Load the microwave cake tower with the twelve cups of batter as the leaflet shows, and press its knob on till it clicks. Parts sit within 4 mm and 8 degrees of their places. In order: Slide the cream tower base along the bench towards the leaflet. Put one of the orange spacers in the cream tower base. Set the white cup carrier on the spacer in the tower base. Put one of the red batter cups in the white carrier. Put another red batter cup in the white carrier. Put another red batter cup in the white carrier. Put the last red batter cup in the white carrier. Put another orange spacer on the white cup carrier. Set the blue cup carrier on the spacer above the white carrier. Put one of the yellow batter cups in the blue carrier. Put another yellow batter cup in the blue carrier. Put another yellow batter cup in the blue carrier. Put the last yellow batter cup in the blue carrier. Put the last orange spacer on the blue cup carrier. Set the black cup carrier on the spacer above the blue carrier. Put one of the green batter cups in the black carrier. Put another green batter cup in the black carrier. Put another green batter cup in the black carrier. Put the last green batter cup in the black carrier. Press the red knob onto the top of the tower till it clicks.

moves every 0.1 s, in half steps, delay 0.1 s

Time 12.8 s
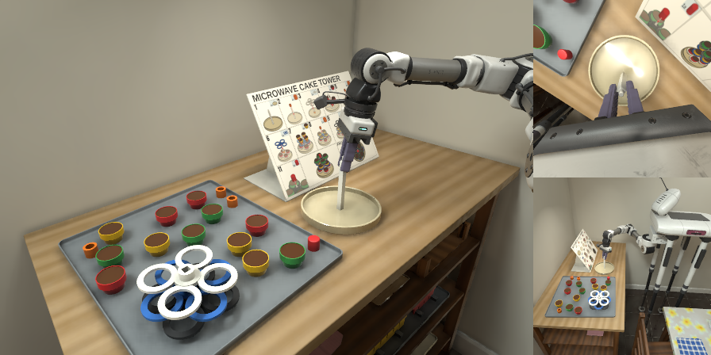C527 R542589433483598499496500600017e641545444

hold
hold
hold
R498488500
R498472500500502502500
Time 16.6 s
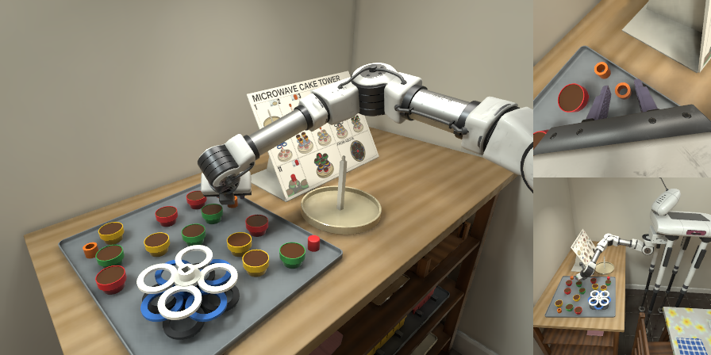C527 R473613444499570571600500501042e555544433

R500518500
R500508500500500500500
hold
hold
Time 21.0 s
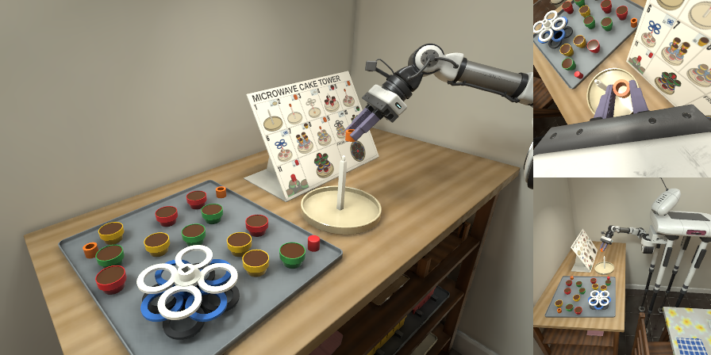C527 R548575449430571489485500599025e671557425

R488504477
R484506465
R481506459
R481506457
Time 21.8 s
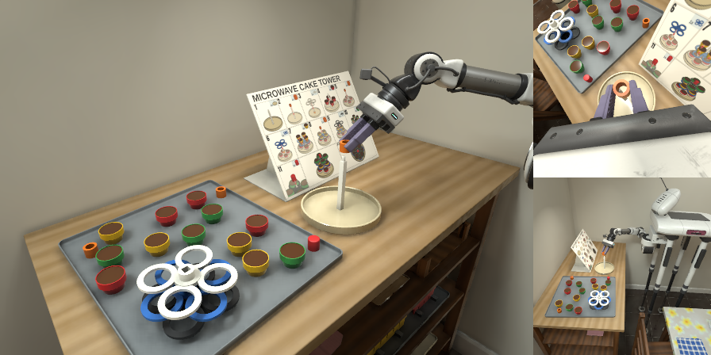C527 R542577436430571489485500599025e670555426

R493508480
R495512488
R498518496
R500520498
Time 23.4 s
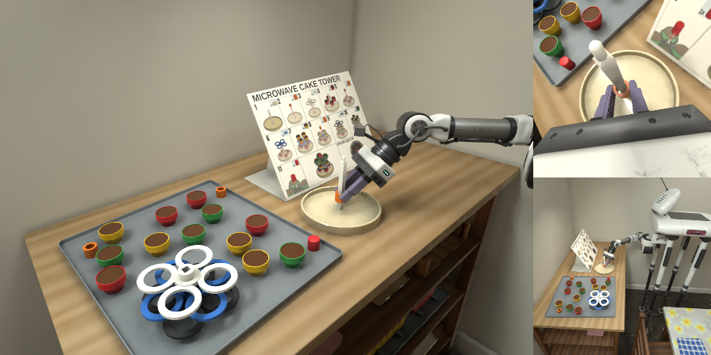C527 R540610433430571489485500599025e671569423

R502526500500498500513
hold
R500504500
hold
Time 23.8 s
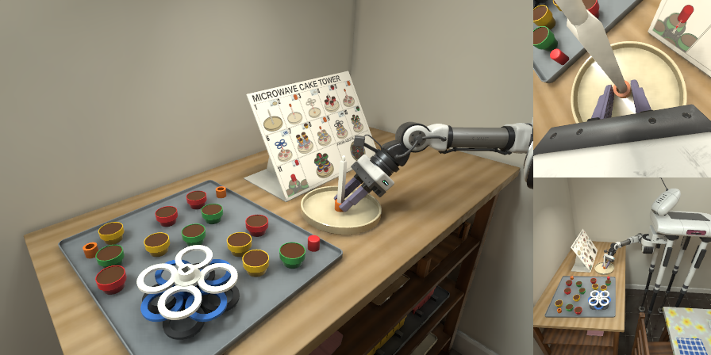C527 R541614433430570489485500599037e671573422

R500500500
hold
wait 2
R498486500
R498468500
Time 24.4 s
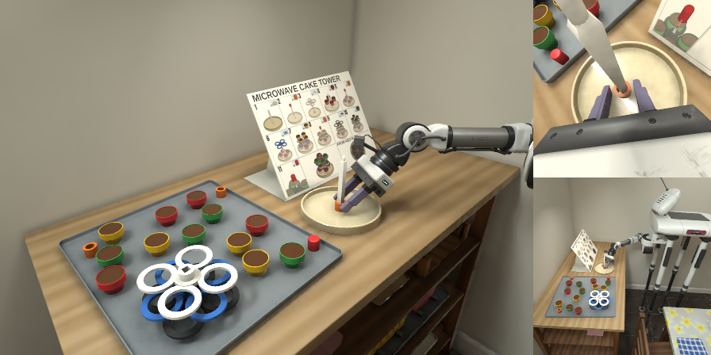C527 R541614433430571489484500599038e671572422

R492440501
R482418499
R464406497
R444406496500498500504
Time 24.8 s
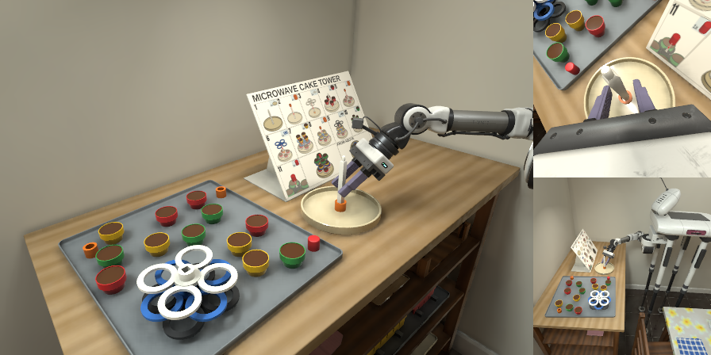C527 R538601433430571489484500599038e669567425

R421420493
R405440493500498500500
R393462491500498498500
R387478492
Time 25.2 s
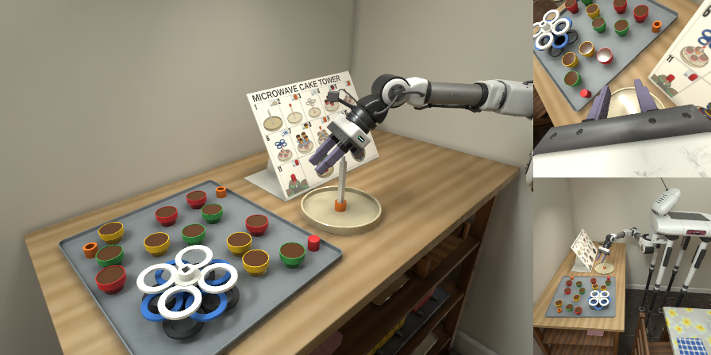C527 R522586431431571488483500599042e655556437

R385492488500496500500
R387502486
R388508476502496500500
R391508465
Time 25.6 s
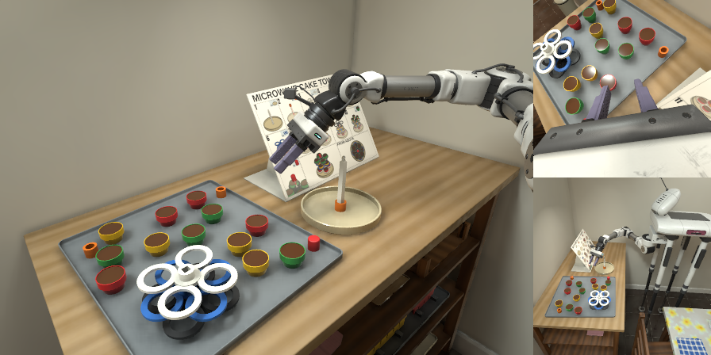C527 R499585428432572486481500598042e631550447

R398506449502498498500
R407508436500498498500
R420508419500496500500
R434508408500496500500
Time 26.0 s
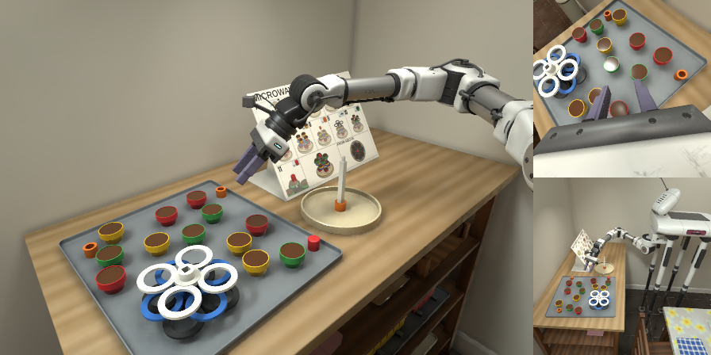C527 R478586417433573485478500598042e607547450

R447506399502496500500
R458506393
R470506388500498500500
R478506385500496498500
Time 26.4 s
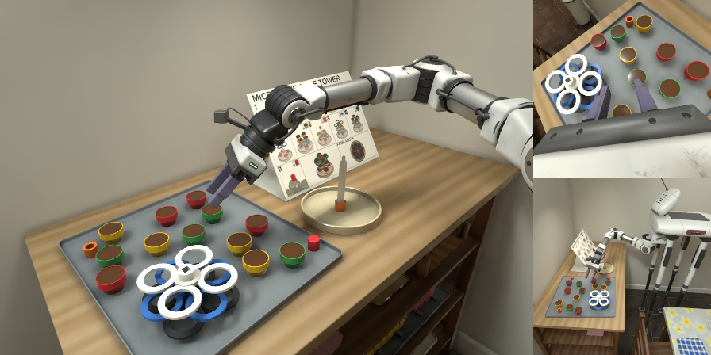C527 R468587396434573484476500597042e589544448

R480506385
R480508387500496498500
R482510391
R483512403500498500500
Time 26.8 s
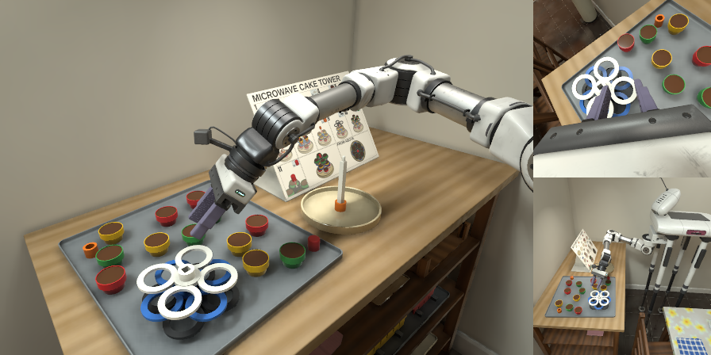C527 R464589373435574482474500596042e573542443

R489512431500498500500
R493512462
R497510484
R499506492
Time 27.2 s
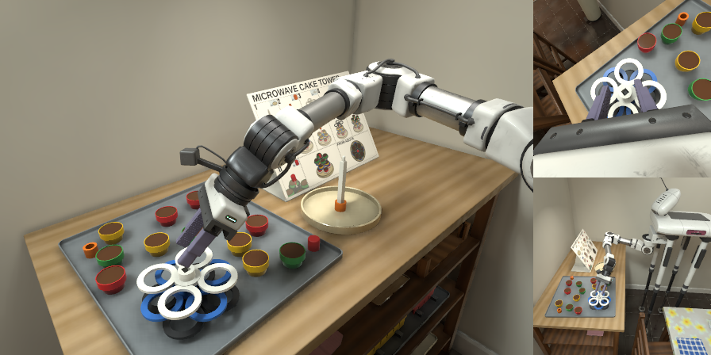C527 R462591361436574482473500596042e562543437

hold
hold
R500500500
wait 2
R500510502e500494498
R498520504e500502500
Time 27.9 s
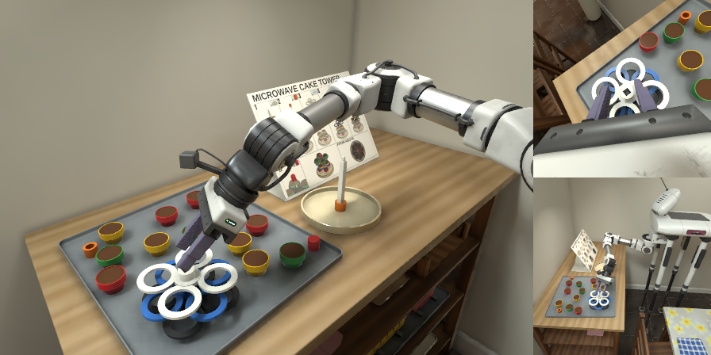C527 R462592360436574482473500596042e561543437

R498530506
R498532504
R500532502
R500524502502500500478
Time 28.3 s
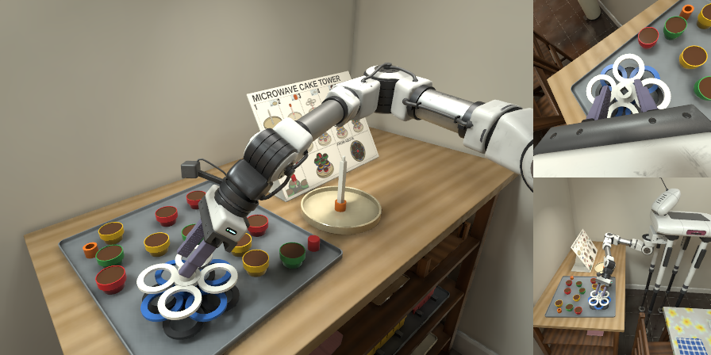C527 R462597361436574482473500596042e561545437

R500516500
R500508500
hold
hold
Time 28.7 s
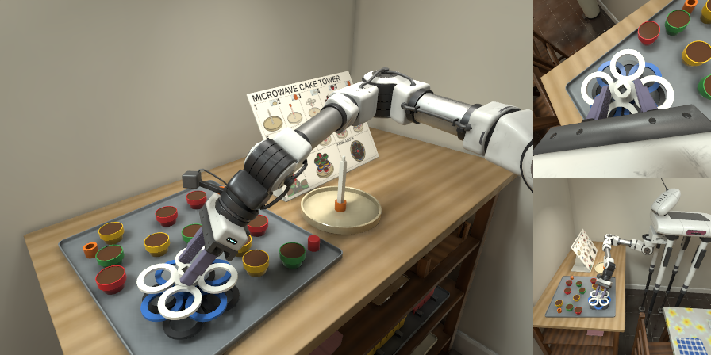C527 R462601361436574482473500596042e561547437

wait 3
R500500500500500500493
hold
hold
R500486500
R502468502
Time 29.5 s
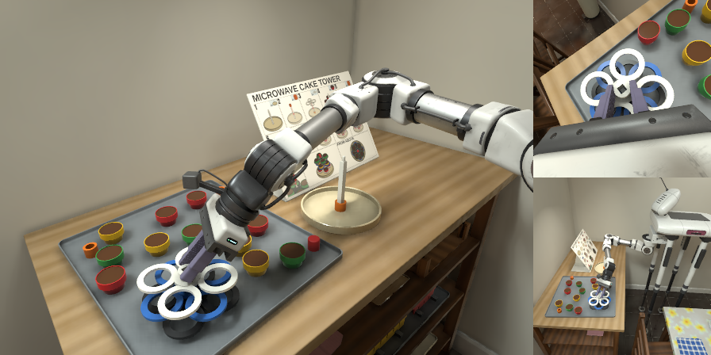C527 R462601361436575482473500596026e561548437

R509440507
R519422517
R537416536
R556426552498502500500
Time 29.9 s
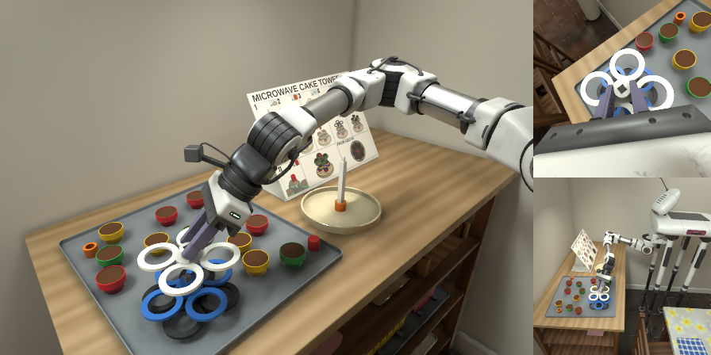C527 R464588363436574482473499596026e564542438

R571442565
R577454571500502500500
R581468575500504500500
R583478576
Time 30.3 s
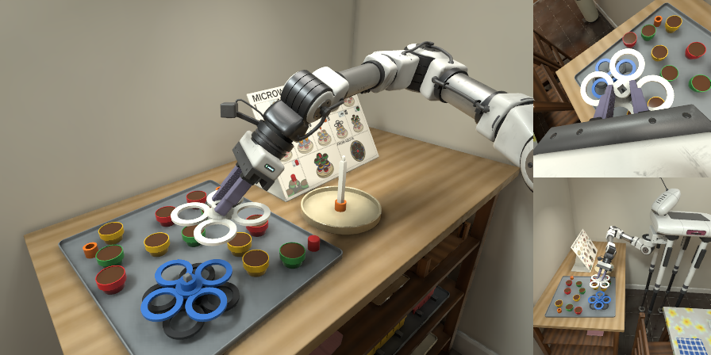C527 R479577376435574483474500597026e582536445

R586486578
R586488578500502500500
R586492578500504500500
R586496578
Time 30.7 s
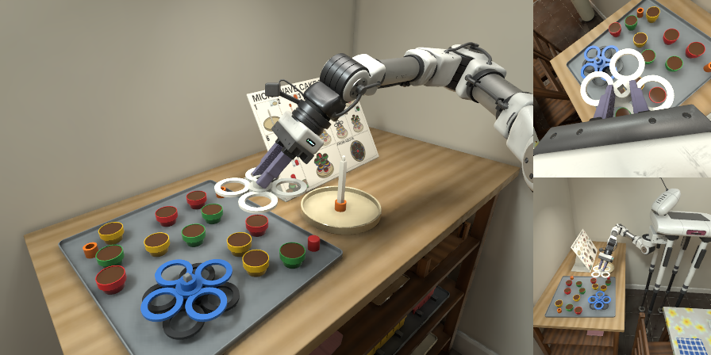C527 R496574392435574484476500597026e607538449

R586500578500504498500
R586500580
R586500578500502500500
R586500578500502500500
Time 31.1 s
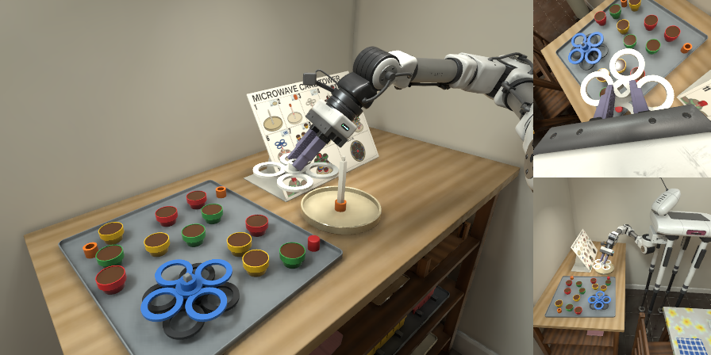C527 R513573408435574486478500598026e633544446

R588500580500504500500
R586500578
R581502575500504500500
R573504567
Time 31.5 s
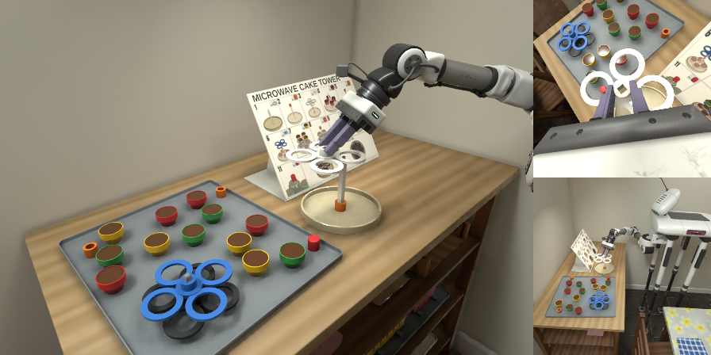C527 R530573423434574487480500598026e654553438

R553506548500502498500
R530504528
R513504513
R507502508
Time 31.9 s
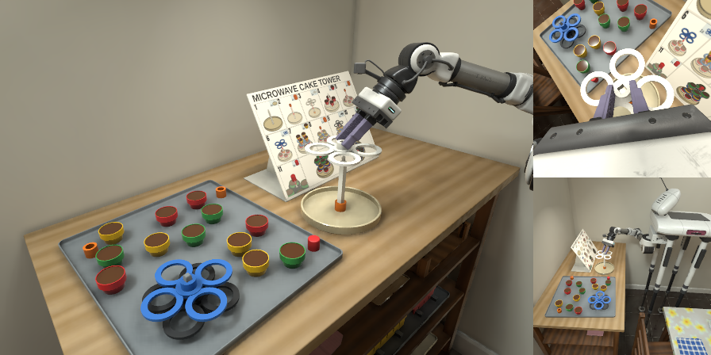C527 R540574432434574488481500598026e664559431

R504502504
hold
hold
hold
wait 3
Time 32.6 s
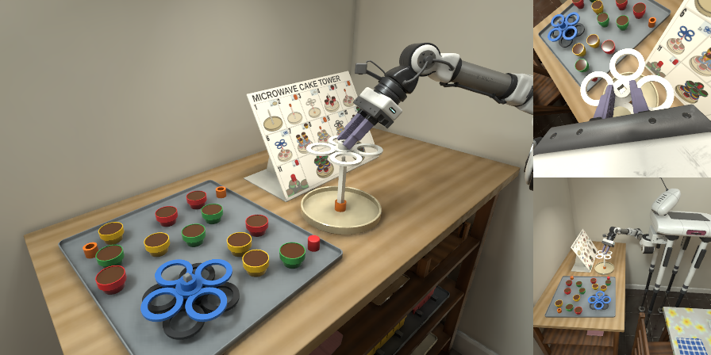C527 R540574433434574488481500598026e664559430

R500508500
R500518500500502500500
R500522500
R500520500
R500520500
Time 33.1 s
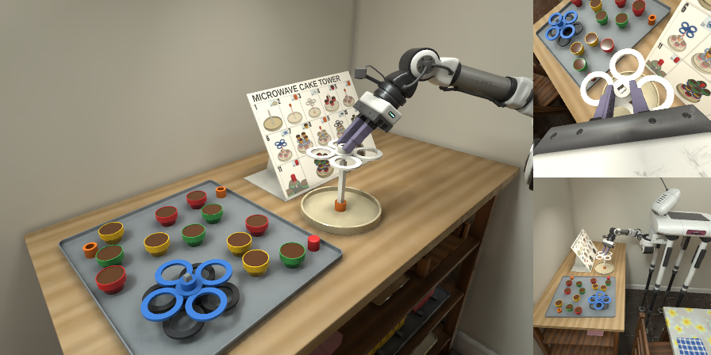C527 R540577433434574488482500598026e665561430

R500522500
R500522500
R502526500
R500540498
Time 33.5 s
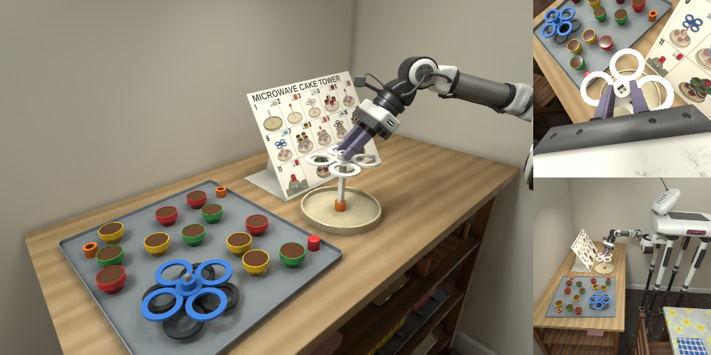C527 R540581433434574488482500598026e665563429

R500552500
R500558498
R500560498
R500560498
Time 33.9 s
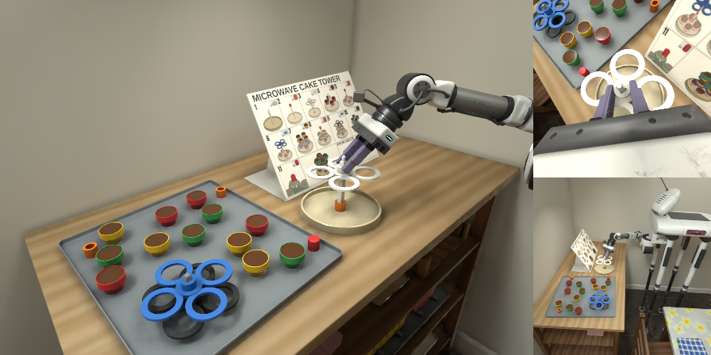C527 R541591433434574488482500598026e666568428

R498558498
R498556498
R498550498
R500538498
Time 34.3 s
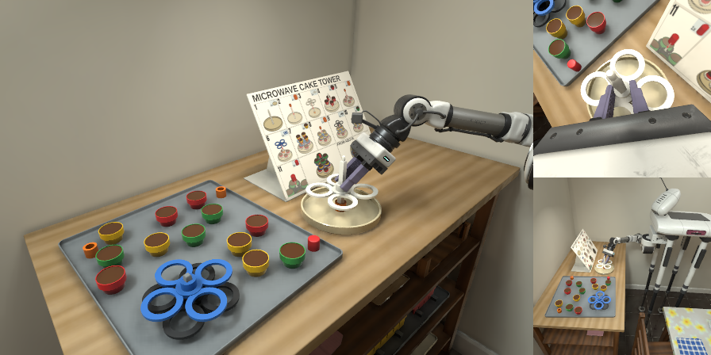C527 R541602433434574488482500598026e667574425

R500522498500500500511
R498510498
hold
hold
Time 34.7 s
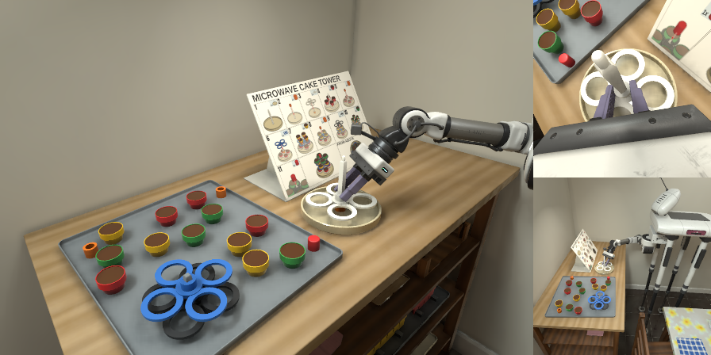C527 R541608433434574489483499598026e667577424

R500500500
hold
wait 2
R500486500500500500528
R498468500
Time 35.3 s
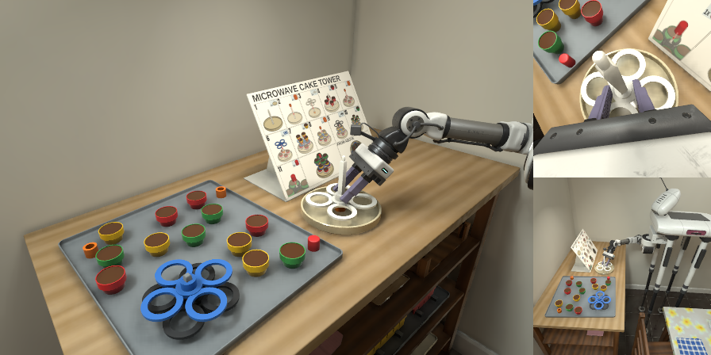C527 R540608433434574488482500598037e667577424

R492438499
R480418497500502498500
R459408493500504496500
R437412490502506494500
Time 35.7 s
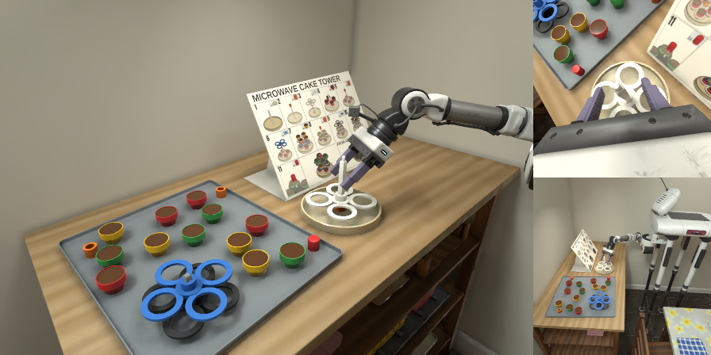C527 R538595432435575489483500599065e665571428

R415432486501508492500
R401456485501510492500
R390480482501512490500
R388496480501512490500
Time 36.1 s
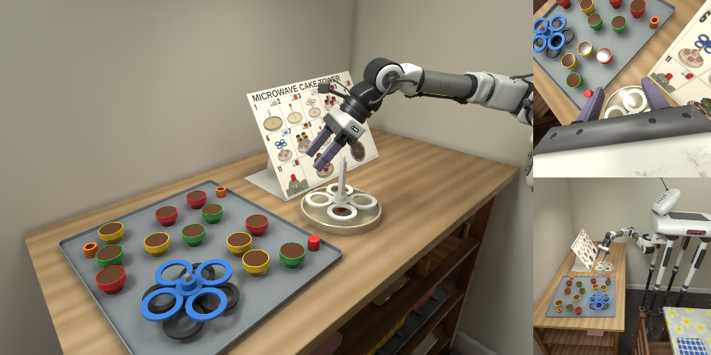C527 R520582429439579493489500599065e648555441

R388510478501512490500
R390518478499514490500
R390520474499514490500
R392522469501512490500
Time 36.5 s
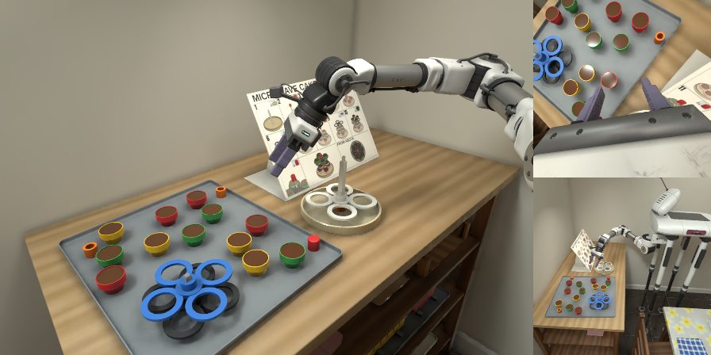C527 R497584424445583499498500600065e620544449

R395522463501512488500
R397522459499512488500
R399522453499514490500
R402524449501514490500
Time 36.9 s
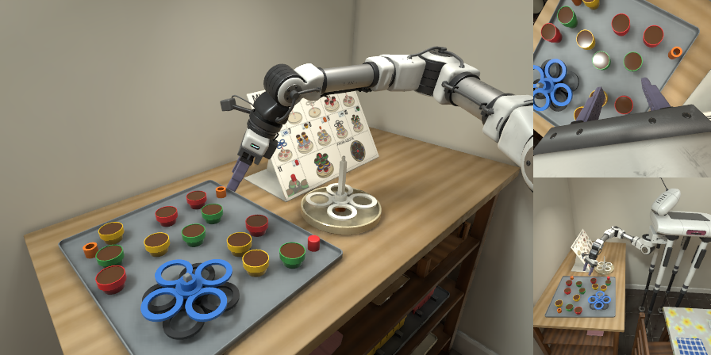C527 R476588416452588503507501600065e592539448

R406524442501512488500
R408522438499512488500
R411522432499512490500
R415522428499512490500
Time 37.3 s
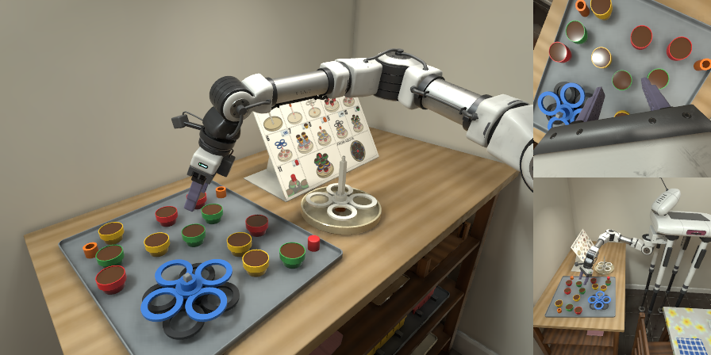C527 R457592404460591506516500599065e566538439

R417524426497512490500
R419524423497512488500
R419524423499512490500
R421524423499512490500
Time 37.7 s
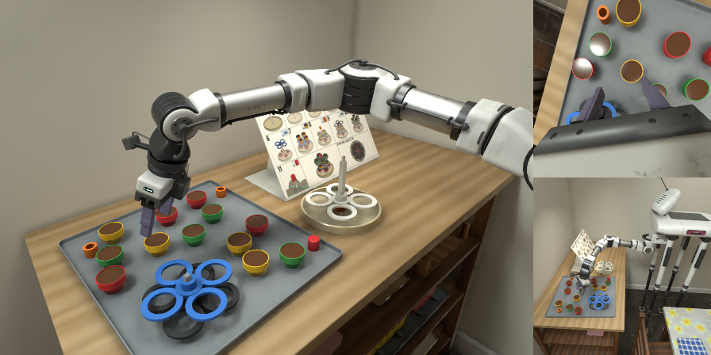C527 R440596388468594508524500597065e544540423

R425528427497512490500
R433528434497510492500
R453524455500508494500
R474520476
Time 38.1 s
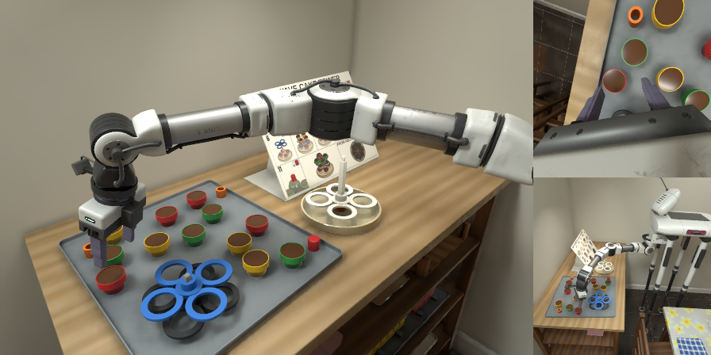C527 R425601374474596508531500595065e527545400

R489514493
R494508498500500500500
hold
hold
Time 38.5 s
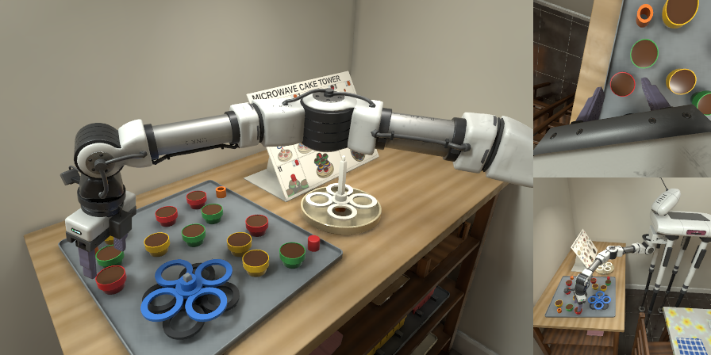C527 R422603372476597509533500595065e524547393

hold
hold
hold
R500512498
R502524498
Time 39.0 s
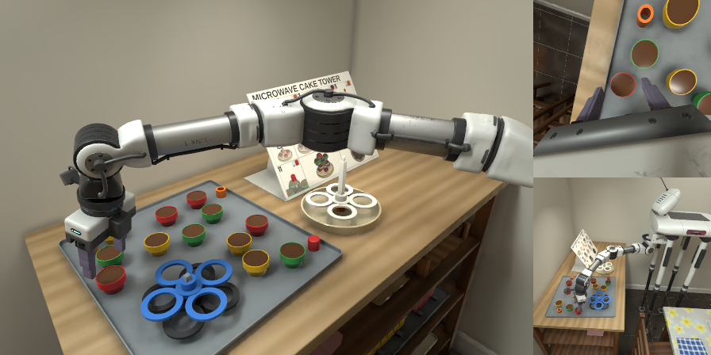C527 R422603372476597509532500595065e523547392

R502536496
R502538498
R502534498
R500528500500502500481
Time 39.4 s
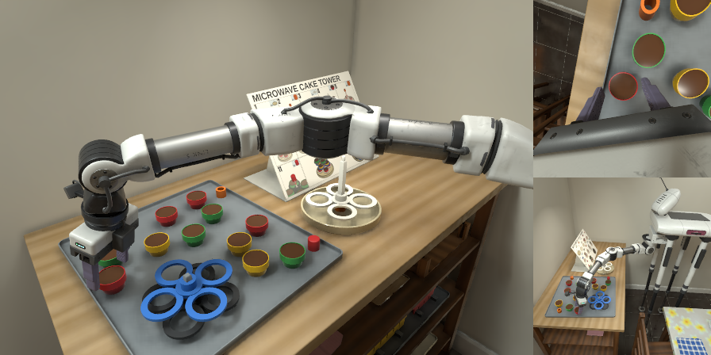C527 R423610371476597509532500595065e523550393

R500518500
R500508500500500500500
hold
hold
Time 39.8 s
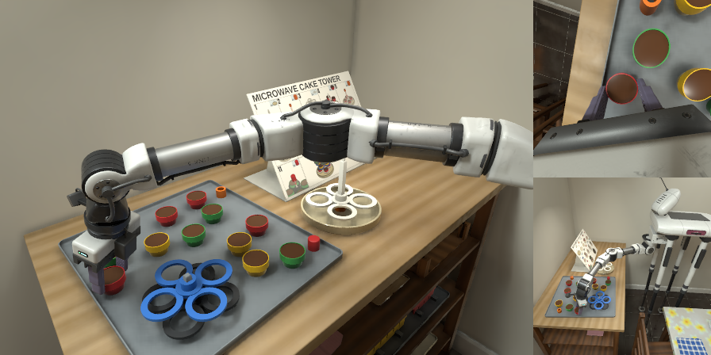C527 R423613371476597509533500594051e523552393

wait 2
R504488502
R510472505
R531450516500498500500
R554440524
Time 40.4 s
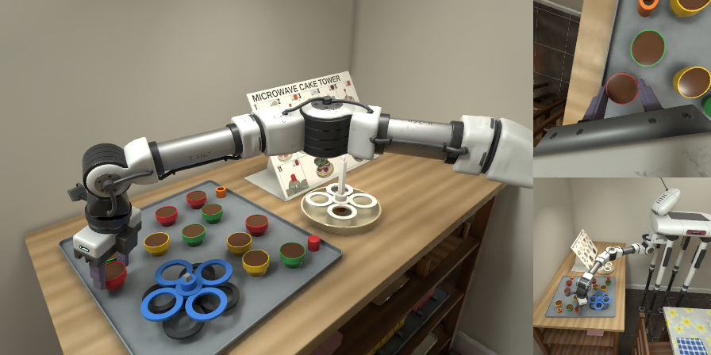C527 R424609372476597509533500595051e524550394

R577440535498496500500
R591448542498496500500
R600456547498496498500
R601460545500496498500
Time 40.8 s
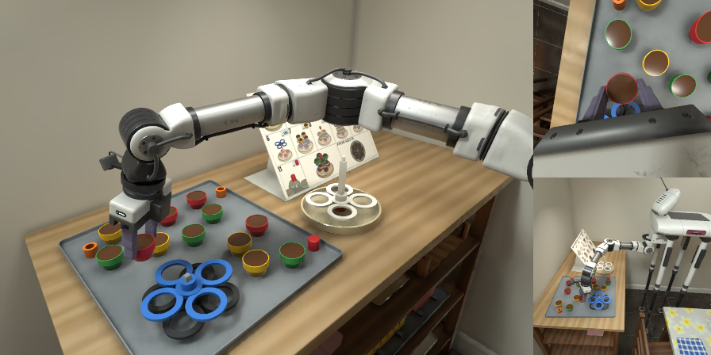C527 R440598379474596508530500595051e534542412

R603462545500494498500e584476580
R603464547
R602464549498496498500
R601462547498494498500
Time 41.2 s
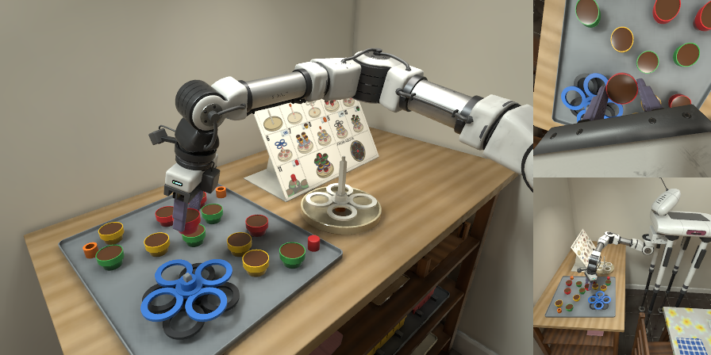C527 R461591389475596508527500596051e551536428

R603462545
R603462547500494500500
R603464547
R601464547500494498500
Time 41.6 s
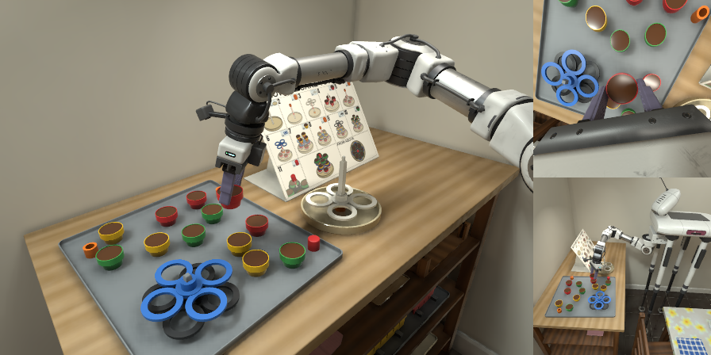C527 R481583398474596506523500597051e571532440

R601462547
R601462547500494498500
R603462547e614506518
R603462547500496500500e617512512
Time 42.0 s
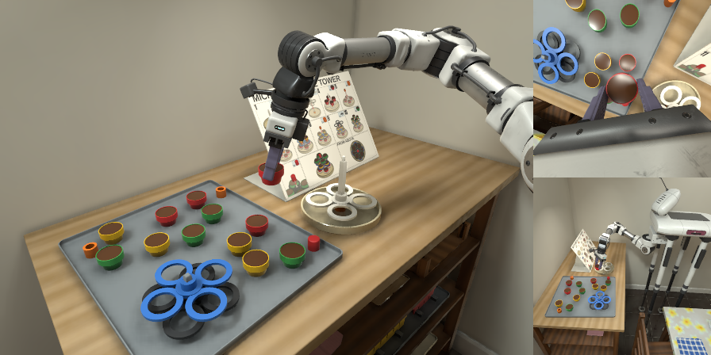C527 R502576408475597506520499598051e594529446

R603464547498494500500
R601464547
R601462547500496498500
R603464547500496498500
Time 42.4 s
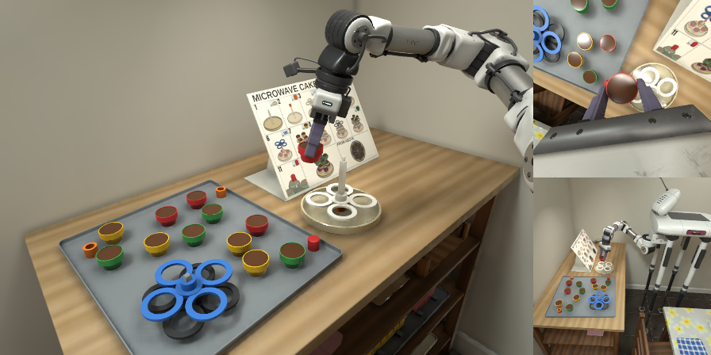C527 R523569417474596504517500599051e618532447

R606476549500494500500
R603494547500494500500
R589532542
R573568535500496498500
